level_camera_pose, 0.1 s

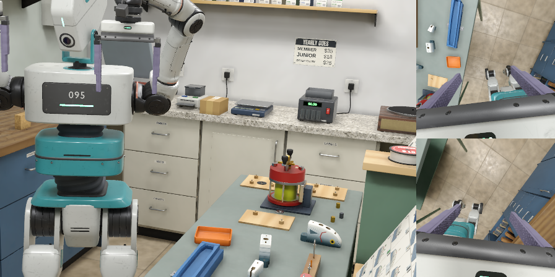R -580 199 1491, 0 100 0, -100 0 -9, 128. L -194 232 1468, 0 100 0, -100 0 -10, 128. Base. Camera 654, 1 23 97, 100 -5 0
R355550623500600500400500491128 L452558617500600500400500490128 B500500500

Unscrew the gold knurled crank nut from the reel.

B515501570
